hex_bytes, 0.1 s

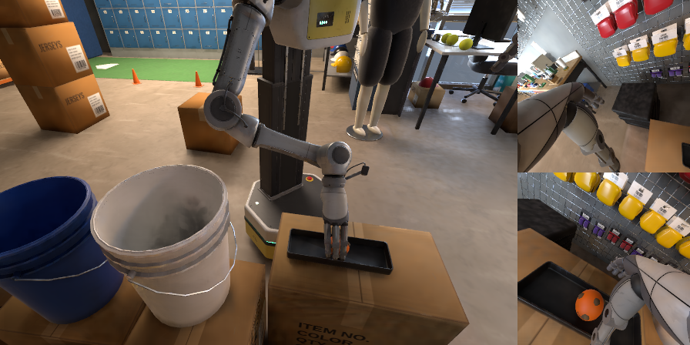R 218 585 483, 11 99 -2, -21 0 -98, 104, tips 7 -27 125, 25 129 124, 7 128 125, -11 128 122. L 504 134 479, 0 100 0, -54 0 84, 104, tips 9 10 133, 25 -112 135, 6 -113 135, -11 -113 131. Camera 1231, -1 59 81, 100 2 0

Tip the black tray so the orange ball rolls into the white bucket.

7E87FE89C8008008000008018128088007DE8128007D9818800800800800800800800800800000800800800800800800800800800800800800
